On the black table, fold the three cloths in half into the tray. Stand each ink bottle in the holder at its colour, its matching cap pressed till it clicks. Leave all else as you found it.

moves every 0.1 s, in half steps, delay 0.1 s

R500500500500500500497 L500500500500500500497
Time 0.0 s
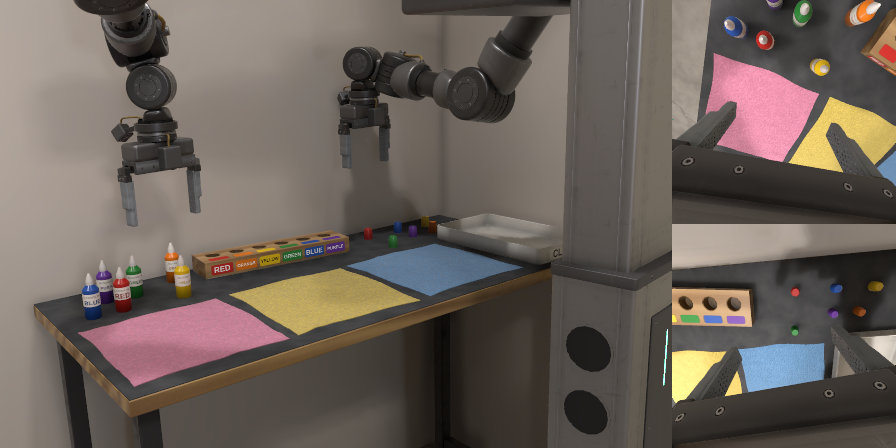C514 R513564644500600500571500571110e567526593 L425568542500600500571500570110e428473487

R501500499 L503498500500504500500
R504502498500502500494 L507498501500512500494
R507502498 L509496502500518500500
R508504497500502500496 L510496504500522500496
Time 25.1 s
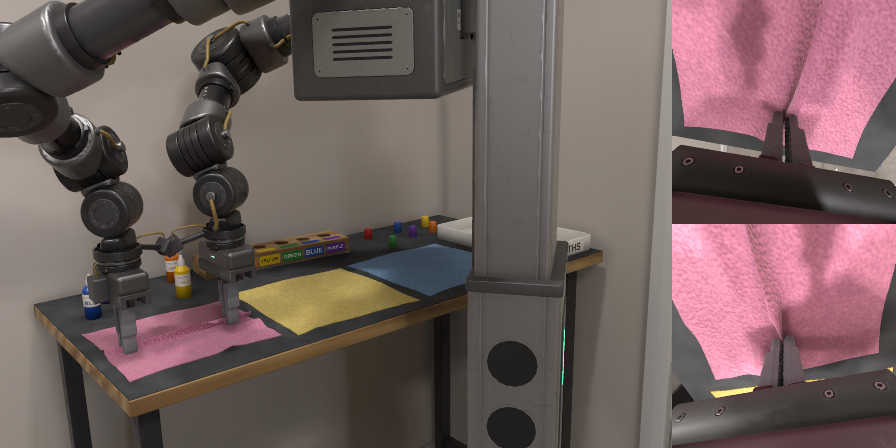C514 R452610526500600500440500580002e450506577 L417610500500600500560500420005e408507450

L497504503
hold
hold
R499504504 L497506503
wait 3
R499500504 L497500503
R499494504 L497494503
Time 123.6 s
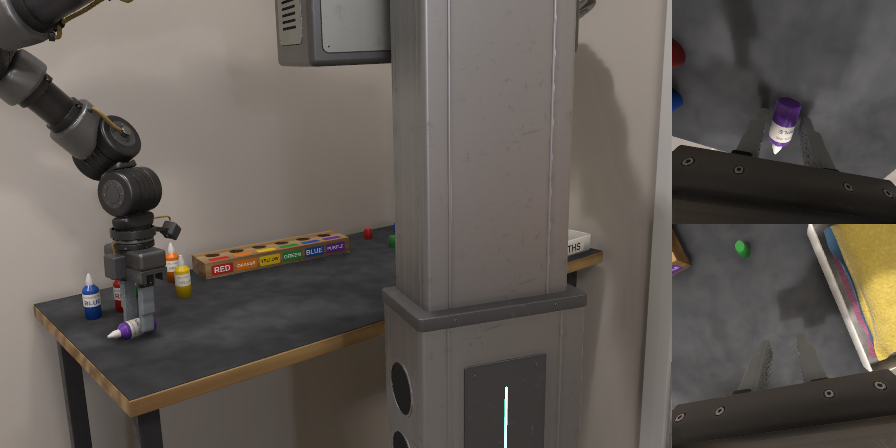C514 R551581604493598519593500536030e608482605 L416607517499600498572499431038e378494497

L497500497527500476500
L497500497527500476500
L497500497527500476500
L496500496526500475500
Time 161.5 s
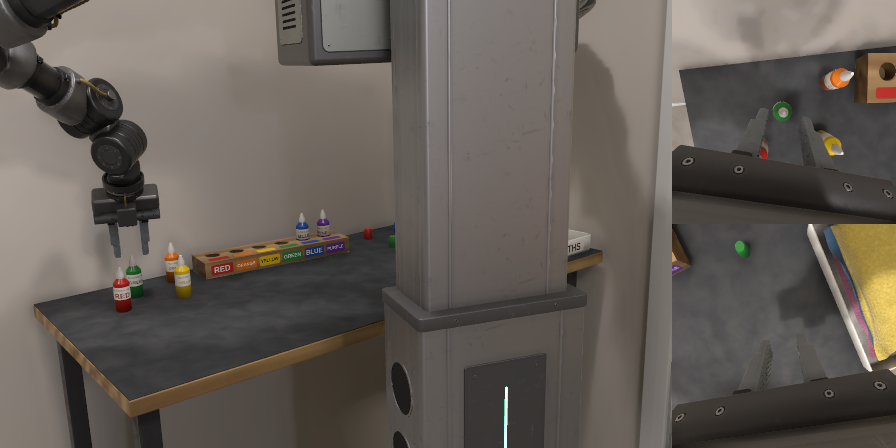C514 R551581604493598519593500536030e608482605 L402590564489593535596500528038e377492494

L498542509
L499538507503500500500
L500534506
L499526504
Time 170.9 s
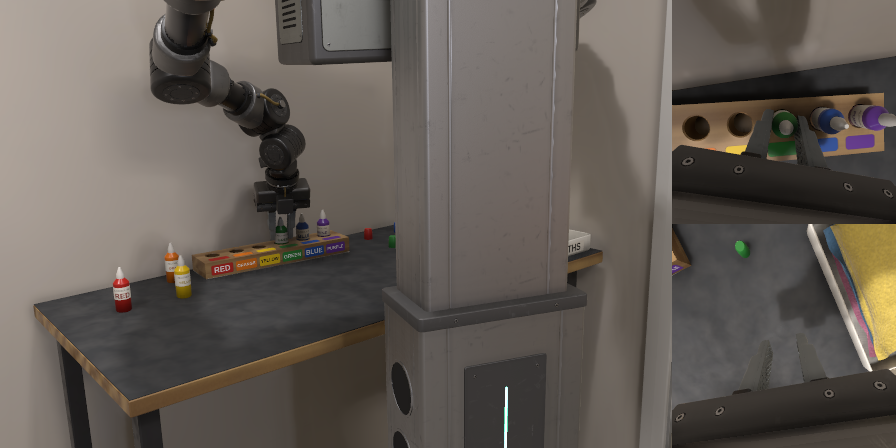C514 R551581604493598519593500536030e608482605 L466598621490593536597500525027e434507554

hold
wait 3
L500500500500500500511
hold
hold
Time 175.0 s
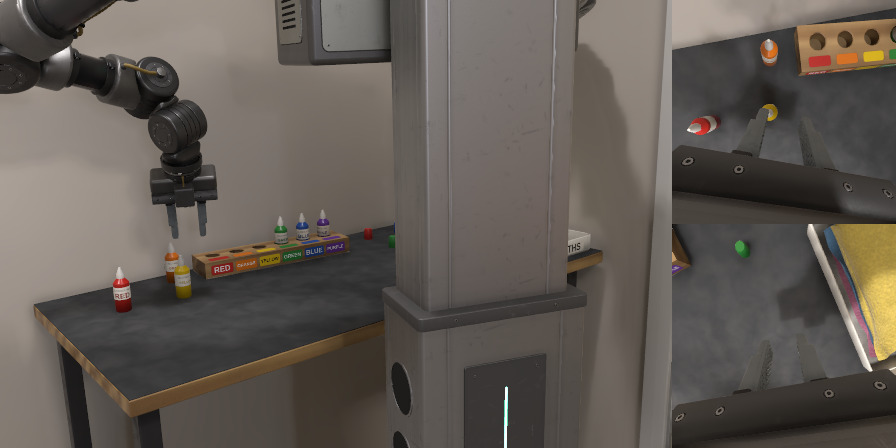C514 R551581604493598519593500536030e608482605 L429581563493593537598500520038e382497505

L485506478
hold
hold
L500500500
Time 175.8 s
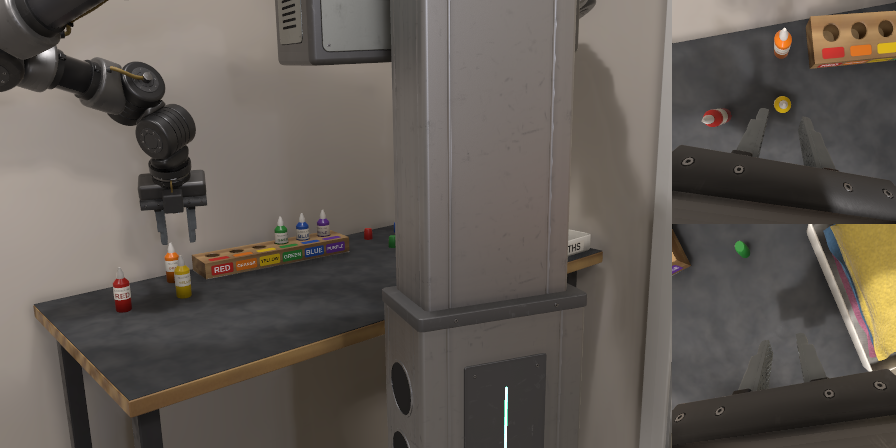C514 R551581604493598519593500536030e608482605 L426582558493593537598500520038e380496499

L499524510e506506508
L498530511499500501500
L498536511
L496540513
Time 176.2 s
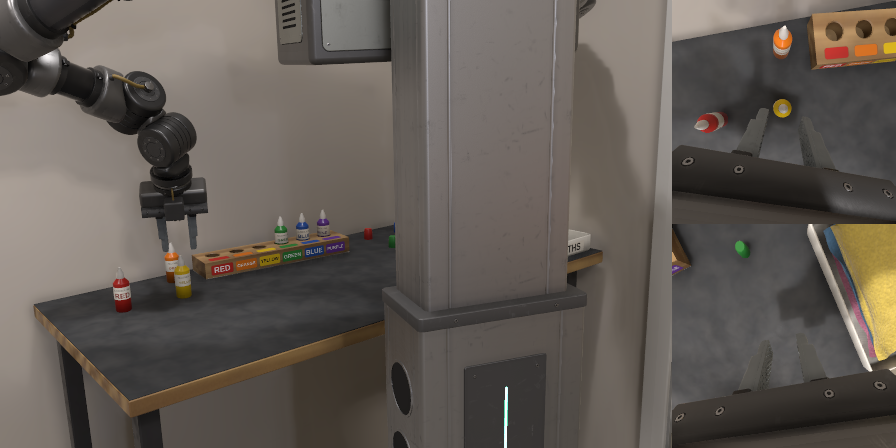C514 R551581604493598519593500536030e608482605 L425587560492593537598500520038e381498501

L498542511
L498542509
L497538506
L500534506
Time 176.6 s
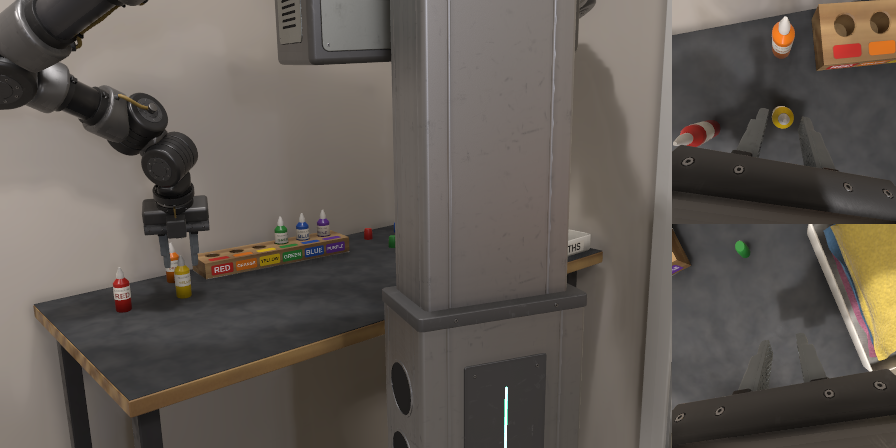C514 R551581604493598519593500536030e608482605 L425595563492593536598500520038e383502501

L500526503
L500520503
L500510500
hold
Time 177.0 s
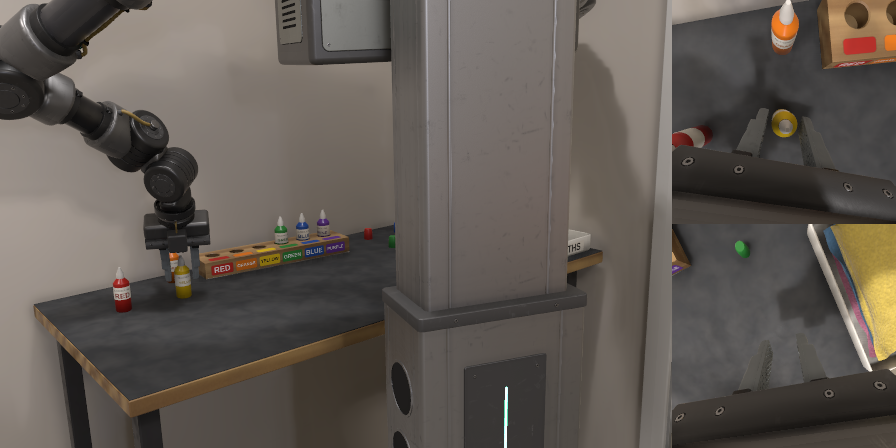C514 R551581604493598519593500536030e608482605 L424601564492593536598501520038e385506501

hold
L500500500
hold
L500500500500500500496
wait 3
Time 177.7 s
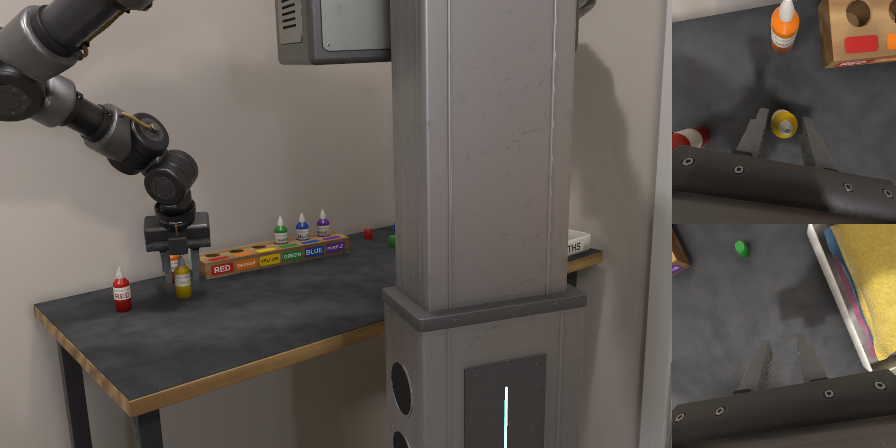C514 R551581604493598519593500536030e608482605 L425602564492593537598500520034e385506501

L500500500500500500496
hold
L500500500500500500496
hold
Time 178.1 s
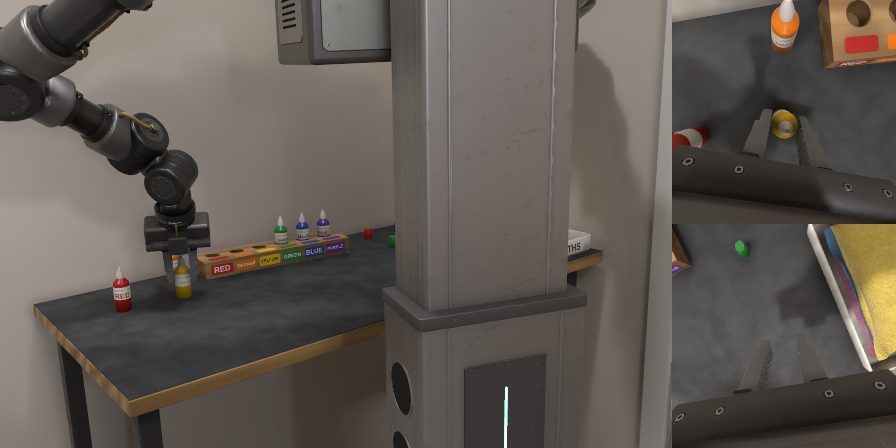C514 R551581604493598519593500536030e608482605 L424602564492593537598500520027e385506501

L500500500500500500496
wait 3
L500488500
L500476500
L500468500
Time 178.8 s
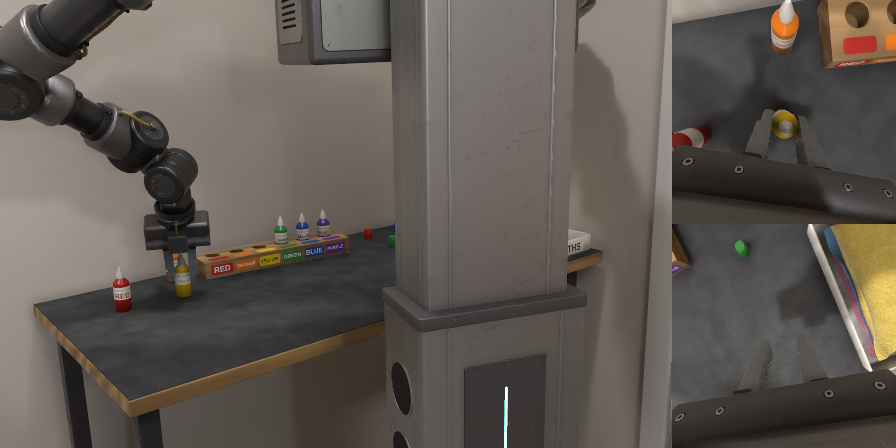C514 R551581604493598519593500536030e608482605 L424600564492593537598500520027e385506501

L501466499
L500464500
L502462504e492476512
L509462514
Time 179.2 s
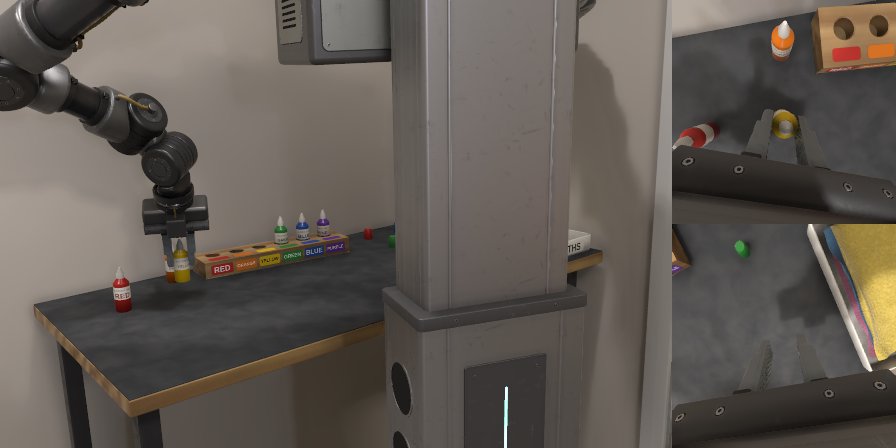C514 R551581604493598519593500536030e608482605 L425593564492593537598500520027e383502501

L514462526
L523466537
L526474546499498499500
L529486548
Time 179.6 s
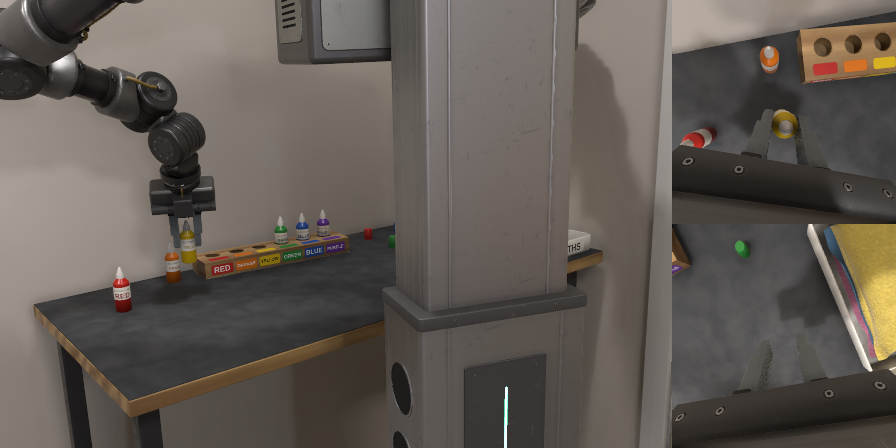C514 R551581604493598519593500536030e608482605 L428586569493593537598500520027e384499507

L529496548500498500500
L529500548500496500500
L531500552500494500500
L532500554500494500500
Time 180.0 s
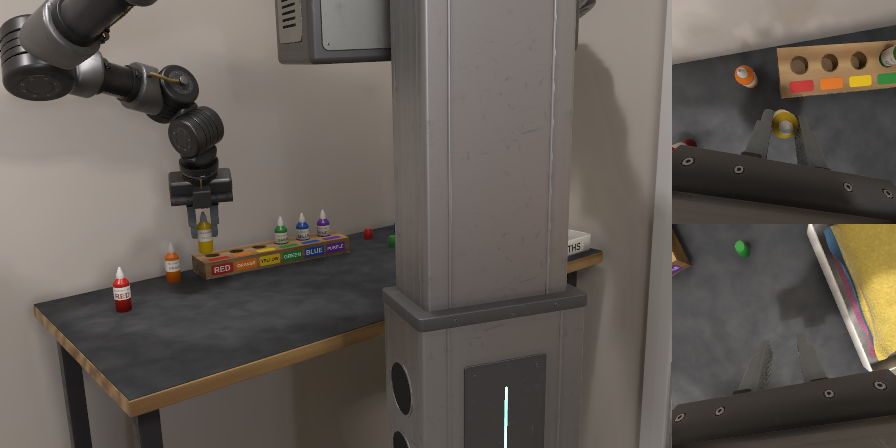C514 R551581604493598519593500536030e608482605 L434585580492593536598500522027e390501518

L534500555500496500500
L534500555500496500500e539502552
L531500555500496500500e539500552
L531500555e542500549
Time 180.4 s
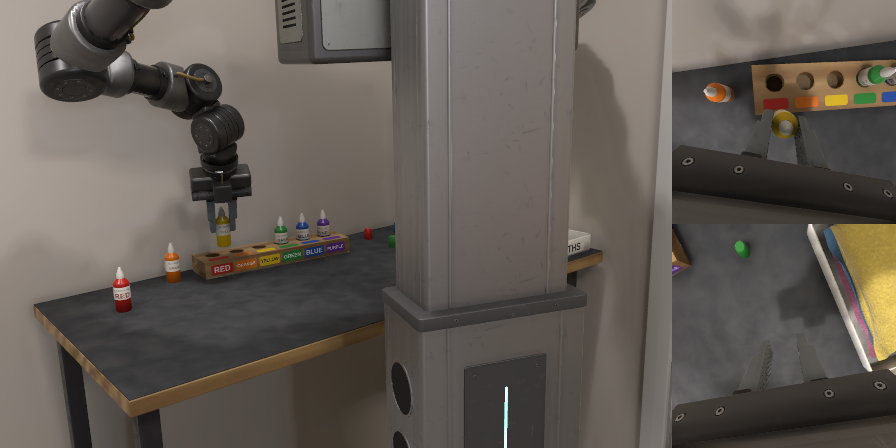C514 R551581604493598519593500536030e608482605 L441585591491593535597500525027e398502529

L534500555500498500500
L534498558501498501500
L534500555501498501500
L531500550
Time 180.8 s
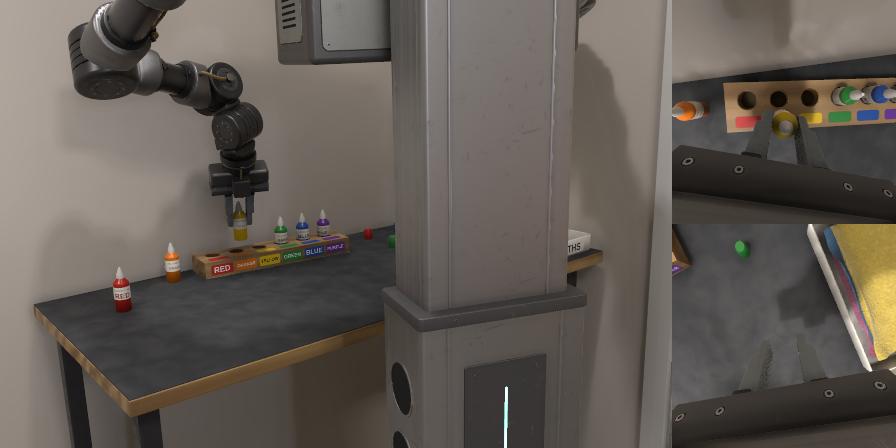C514 R551581604493598519593500536030e608482605 L448585603490593535596500527027e407503539

L527500544
L520502535
L515504528501498499500
L509510519
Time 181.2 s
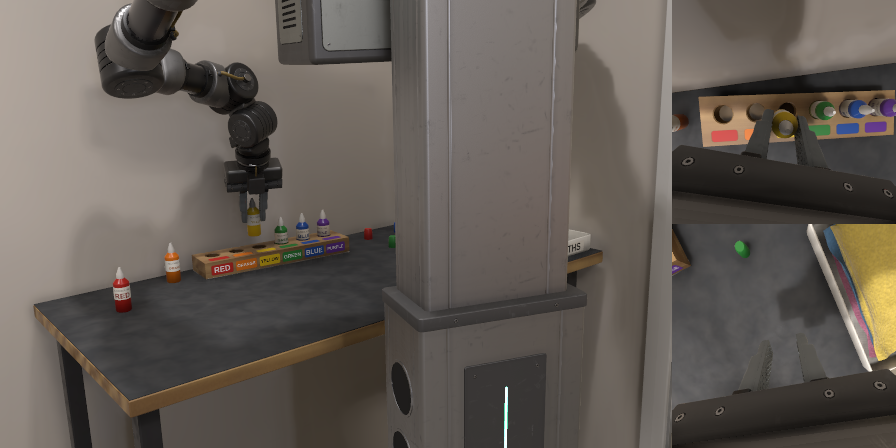C514 R551581604493598519593500536030e608482605 L453586611490593535596500527027e416503546

L508516512500500500500
L505524507
L503526503
L501518501
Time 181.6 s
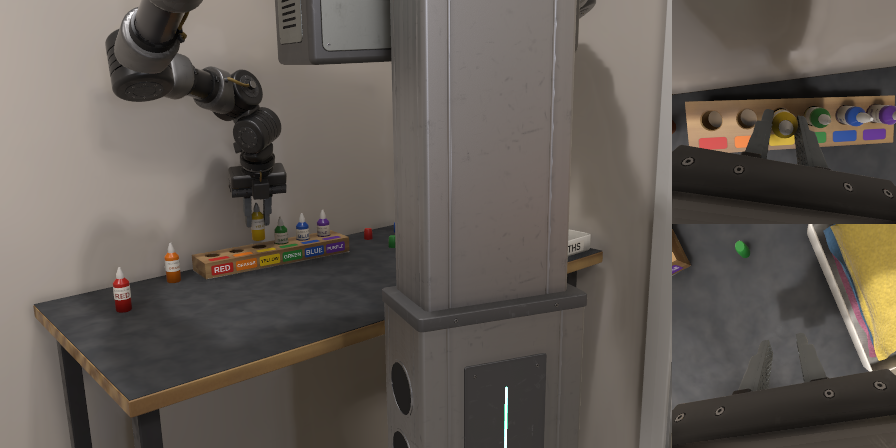C514 R551581604493598519593500536030e608482605 L454590614490593535596500528027e419504547

hold
L500500500
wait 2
L500500500
L500502500
L500506500
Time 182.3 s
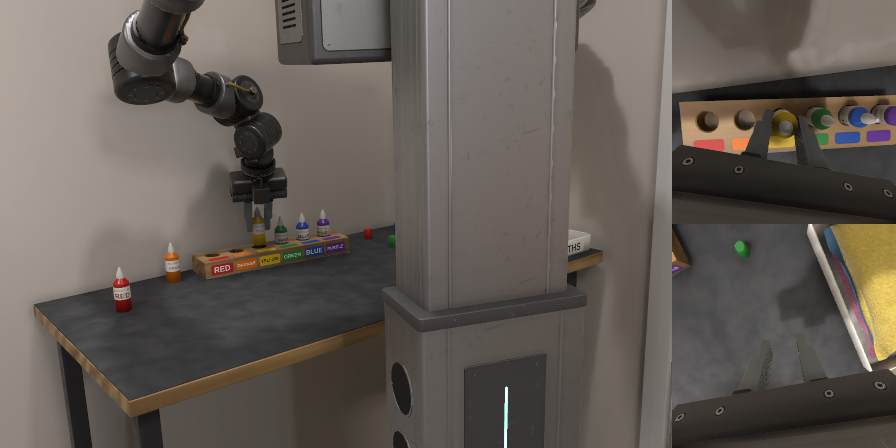C514 R551581604493598519593500536030e608482605 L454591614490593536596500528027e420506547

L500508500
L500510500
L499510499
L500510497
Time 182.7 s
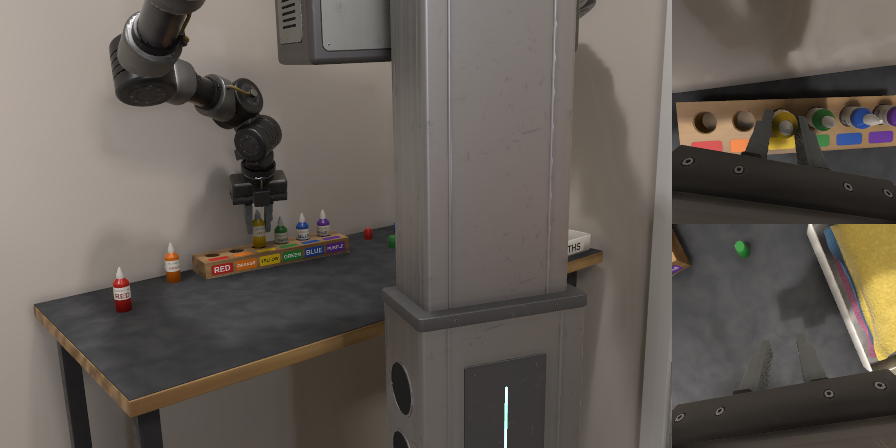C514 R551581604493598519593500536030e608482605 L455593614490593536596500528027e421506547

L500510497e501500501
L500512500e503500503
L500510500
L500510500
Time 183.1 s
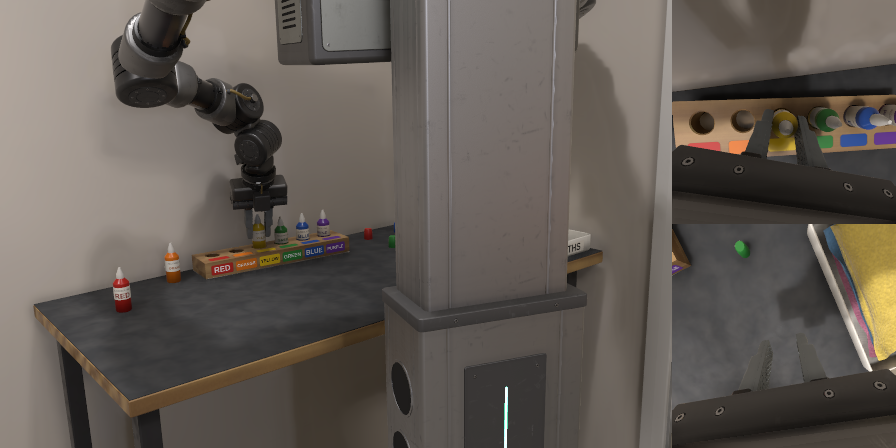C514 R551581604493598519593500536030e608482605 L454595614490593536596500528027e421507547

L500510500
L500508500
L501506499
L501504499
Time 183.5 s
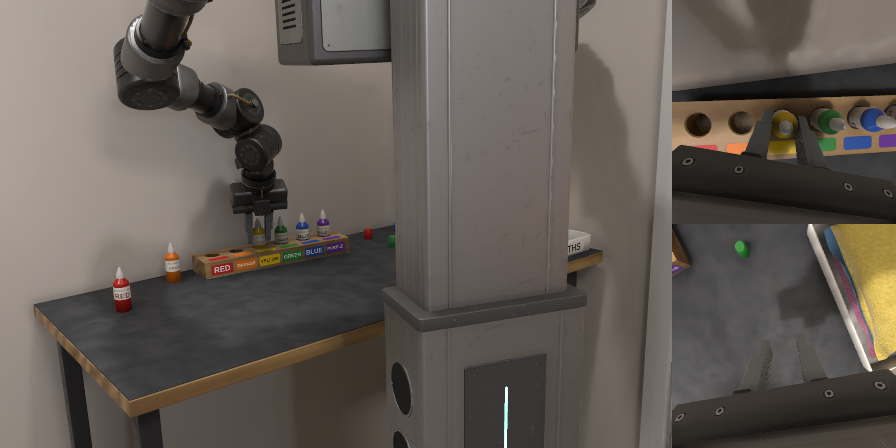C514 R551581604493598519593500536030e608482605 L454597614490593536596500528027e422508547

L500504500
L500504500
L500504500
L500504500
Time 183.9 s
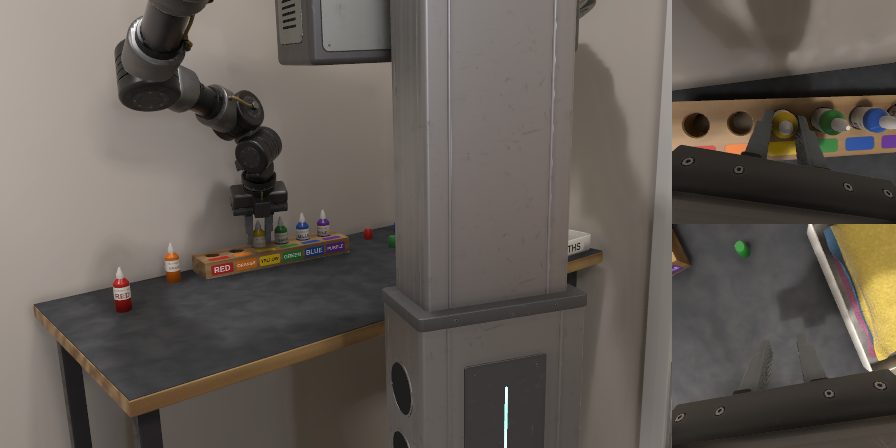C514 R551581604493598519593500536030e608482605 L454598614490593536596500528027e422508547

hold
L500500500
hold
hold
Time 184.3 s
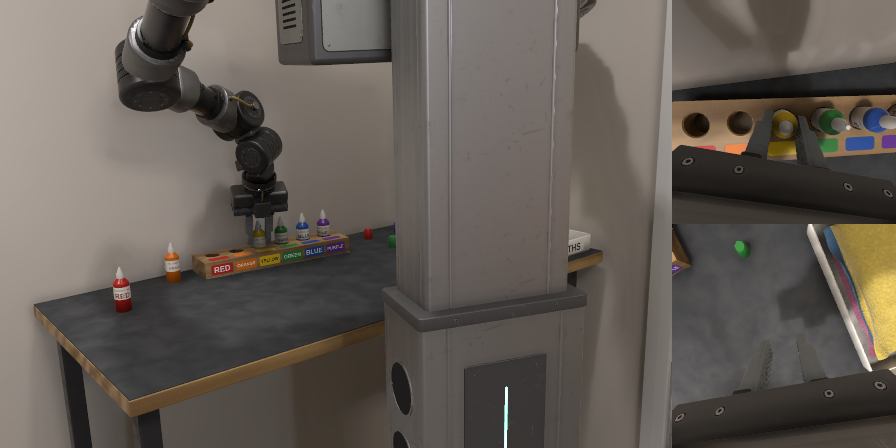C514 R551581604493598519593500536030e608482605 L454598614490593536596500528027e422508547

hold
hold
hold
L500500500500500500511
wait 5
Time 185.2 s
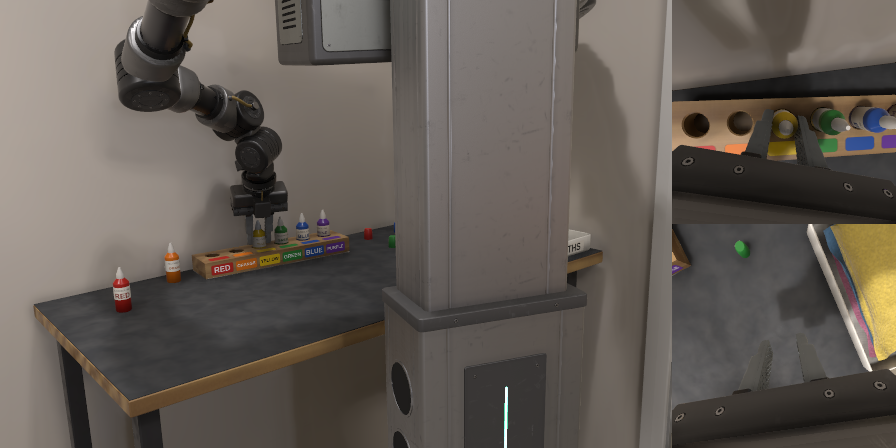C514 R551581604493598519593500536030e608482605 L454598614490593536596500528027e422508547

hold
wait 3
L501490496
L502480491
L502472489
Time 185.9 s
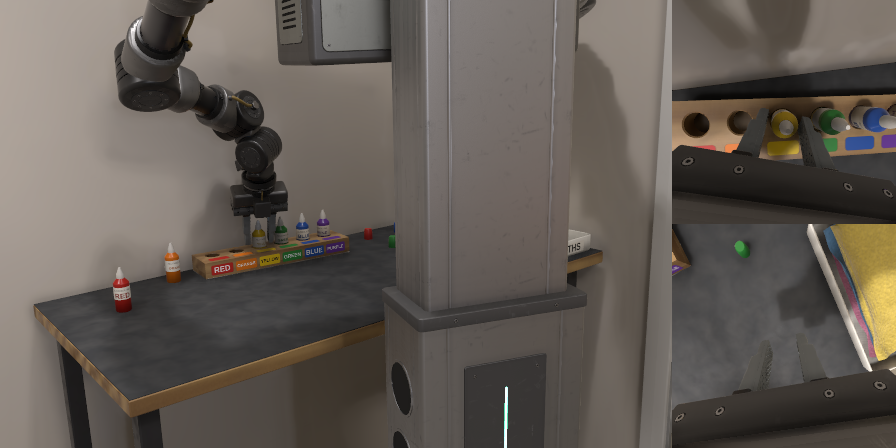C514 R551581604493598519593500536030e608482605 L455598614490593536596500528038e422508546

L501468487
L504464487
L505460486
L501460484
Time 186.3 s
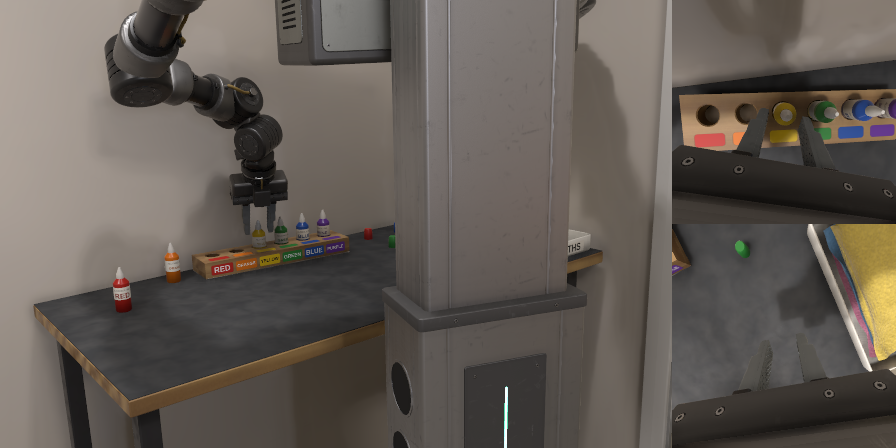C514 R551581604493598519593500536030e608482605 L455591612490593536596500528038e419506546

L496462483
L482468478500498500500
L466474475e462482482
L452480470501498501500e454482474
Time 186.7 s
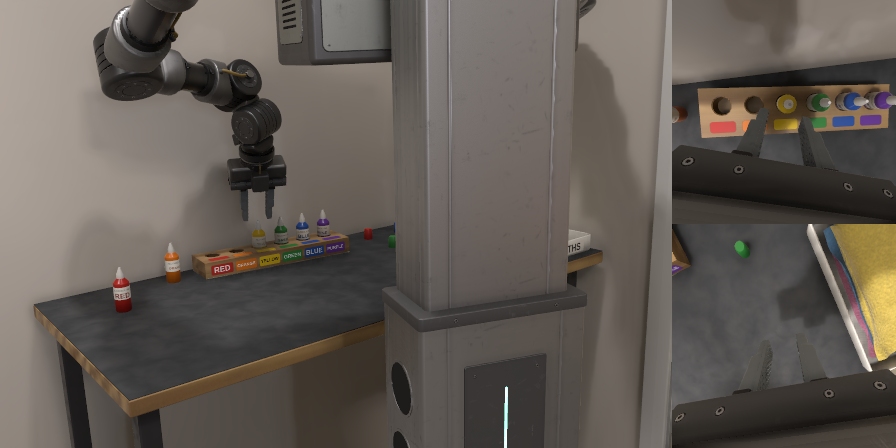C514 R551581604493598519593500536030e608482605 L454583608490593536596500528038e414504544

L445484463501496501500
L445490463
L448496466500496500500
L450498465501496501500
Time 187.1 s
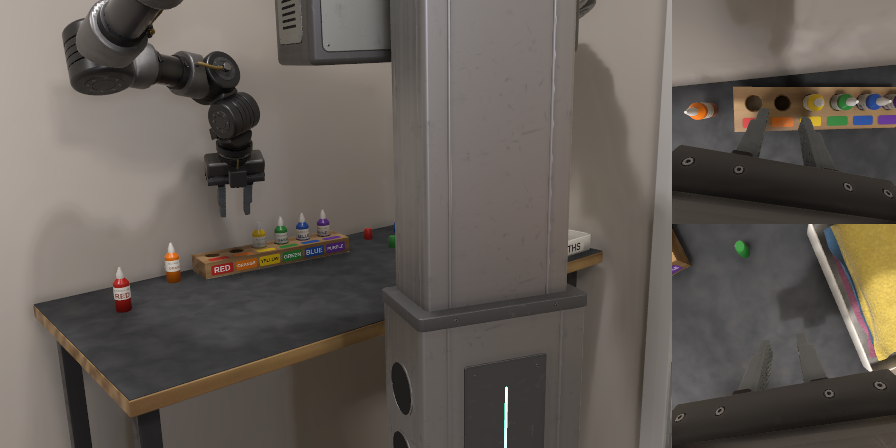C514 R551581604493598519593500536030e608482605 L443580601488592537595500530038e404501538

L452498467501496501500
L452500467501496501500
L453500468
L456500468501496499500e466488460
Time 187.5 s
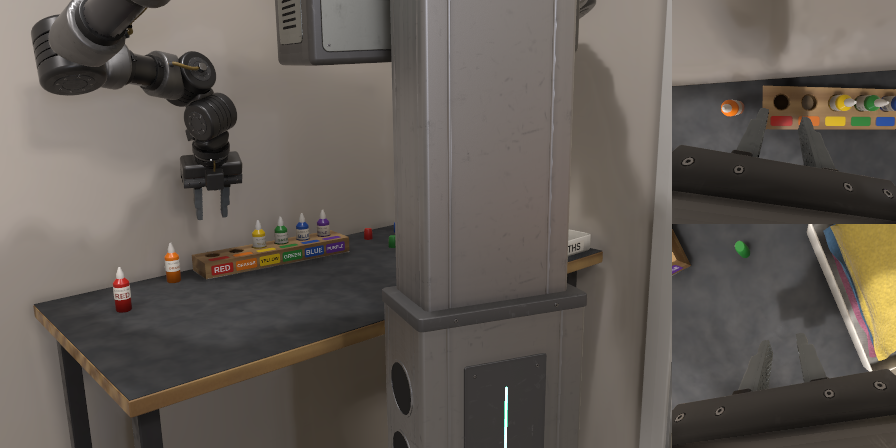C514 R551581604493598519593500536030e608482605 L433580594487592537594500533038e396500529

L458500469501496499500
L461502472
L463506475501498501500
L466508477
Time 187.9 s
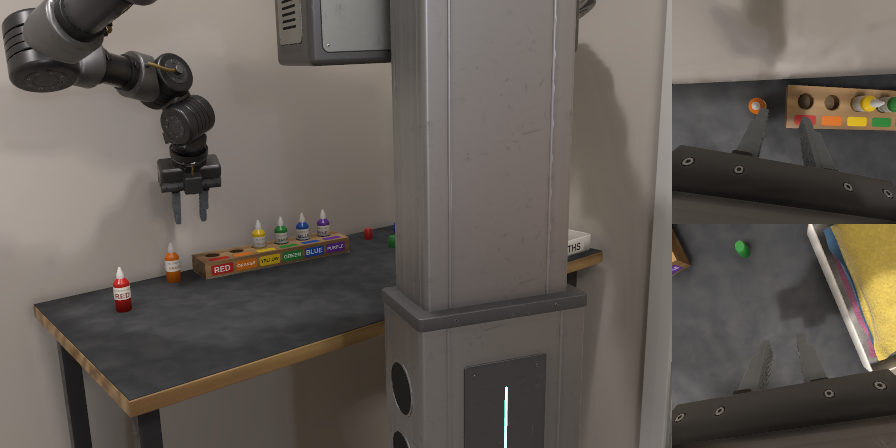C514 R551581604493598519593500536030e608482605 L424580588486592538594500535038e389498521

L471510479
L475508483500498500500
L479508484
L488504492
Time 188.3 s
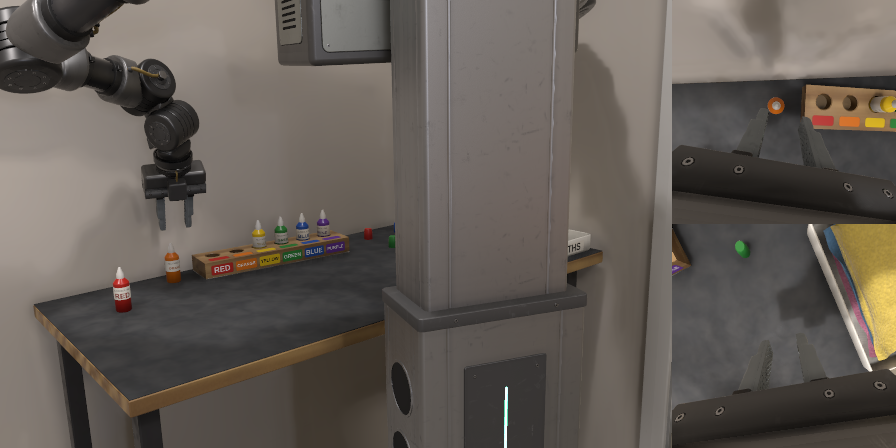C514 R551581604493598519593500536030e608482605 L418582583485591538593500536038e386498514

hold
hold
hold
L499506501
L497514506
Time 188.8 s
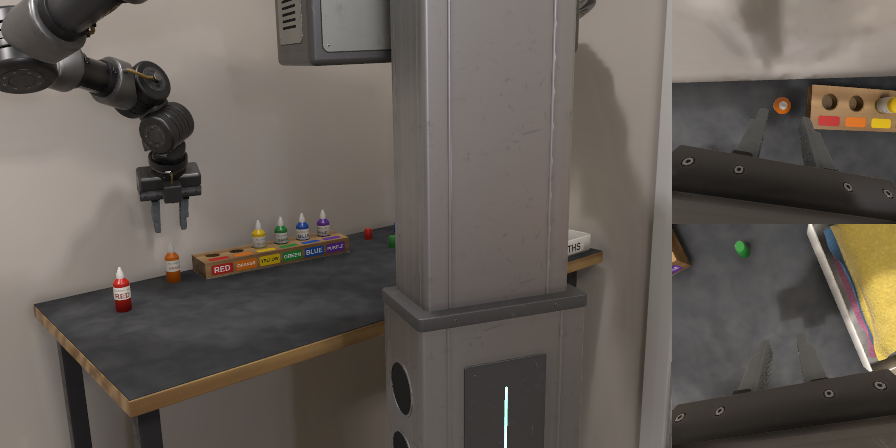C514 R551581604493598519593500536030e608482605 L416582582485591538593500537038e385498513

L496524507
L495530512
L495536512
L496540513
